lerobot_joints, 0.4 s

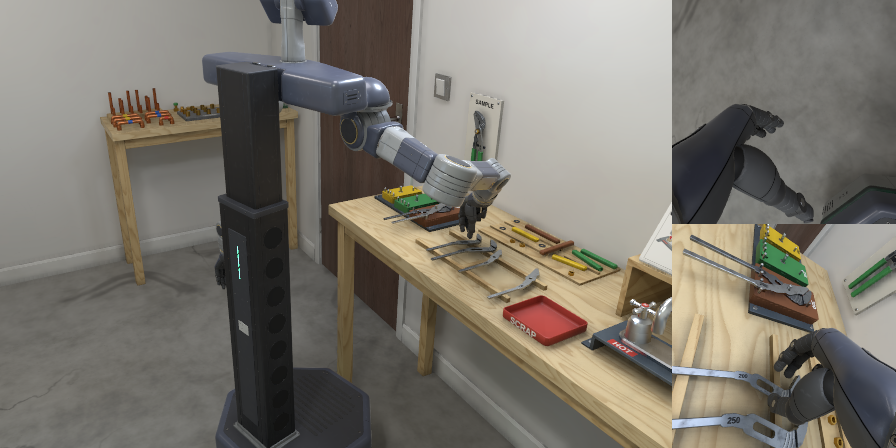R joints 96 79 -108 101 107 -49 -56, 379 -341 904, 0 0 -100, 65 76 0, 27, tips 15 26 125, 24 68 126, 6 68 125, -10 40 66, -21 40 59. L joints 90 12 -5 32 2 -35 -7, 107 468 496, -9 -47 -88, -15 -87 48, 96, tips 15 12 123, 21 -106 124, 4 -106 125, -13 -107 122, -28 -104 102. Torso joints 615. Base. Camera -947 -1185 1612, 63 66 -41, 72 -69 0
{"right_j1.pos": 95.6, "right_j2.pos": 79.5, "right_j3.pos": -108.2, "right_j4.pos": 101.2, "right_j5.pos": 106.6, "right_j6.pos": -49.2, "right_j7.pos": -55.6, "right_grip.pos": 28, "right_thumb_x.pos": 14.8, "right_thumb_y.pos": 25.9, "right_thumb_z.pos": 124.5, "right_index_x.pos": 24.0, "right_index_y.pos": 68.2, "right_index_z.pos": 125.7, "right_middle_x.pos": 6.2, "right_middle_y.pos": 67.7, "right_middle_z.pos": 124.9, "right_ring_x.pos": -9.7, "right_ring_y.pos": 39.9, "right_ring_z.pos": 65.9, "right_little_x.pos": -21.0, "right_little_y.pos": 39.6, "right_little_z.pos": 59.1, "left_j1.pos": 90.0, "left_j2.pos": 11.5, "left_j3.pos": -5.1, "left_j4.pos": 31.6, "left_j5.pos": 2.2, "left_j6.pos": -34.7, "left_j7.pos": -6.5, "left_grip.pos": 100, "left_thumb_x.pos": 15.1, "left_thumb_y.pos": 12.0, "left_thumb_z.pos": 123.1, "left_index_x.pos": 21.1, "left_index_y.pos": -105.7, "left_index_z.pos": 124.2, "left_middle_x.pos": 4.0, "left_middle_y.pos": -106.2, "left_middle_z.pos": 125.3, "left_ring_x.pos": -12.5, "left_ring_y.pos": -106.9, "left_ring_z.pos": 121.5, "left_little_x.pos": -28.1, "left_little_y.pos": -104.4, "left_little_z.pos": 102.2, "t1.pos": 615.1, "forward.pos": 0.0, "left.pos": 0.0, "turn_left.pos": 0.0}

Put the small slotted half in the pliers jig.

{"right_j1.pos": 96.0, "right_j2.pos": 76.0, "right_j3.pos": -112.4, "right_j4.pos": 100.2, "right_j5.pos": 103.5, "right_j6.pos": -45.8, "right_j7.pos": -57.2, "right_grip.pos": 28, "right_thumb_x.pos": 14.9, "right_thumb_y.pos": 25.3, "right_thumb_z.pos": 124.5, "right_index_x.pos": 24.0, "right_index_y.pos": 68.3, "right_index_z.pos": 125.2, "right_middle_x.pos": 6.2, "right_middle_y.pos": 67.8, "right_middle_z.pos": 124.8, "right_ring_x.pos": -9.8, "right_ring_y.pos": 39.9, "right_ring_z.pos": 65.8, "right_little_x.pos": -20.8, "right_little_y.pos": 39.6, "right_little_z.pos": 59.1, "left_j1.pos": 89.9, "left_j2.pos": 11.6, "left_j3.pos": -5.1, "left_j4.pos": 31.4, "left_j5.pos": 2.2, "left_j6.pos": -34.6, "left_j7.pos": -6.5, "left_grip.pos": 100, "left_thumb_x.pos": 15.1, "left_thumb_y.pos": 12.0, "left_thumb_z.pos": 123.1, "left_index_x.pos": 21.1, "left_index_y.pos": -105.7, "left_index_z.pos": 124.2, "left_middle_x.pos": 4.0, "left_middle_y.pos": -106.2, "left_middle_z.pos": 125.3, "left_ring_x.pos": -12.5, "left_ring_y.pos": -106.9, "left_ring_z.pos": 121.5, "left_little_x.pos": -28.1, "left_little_y.pos": -104.4, "left_little_z.pos": 102.2, "t1.pos": 615.5, "forward.pos": -0.3, "left.pos": -0.2, "turn_left.pos": 0.0}
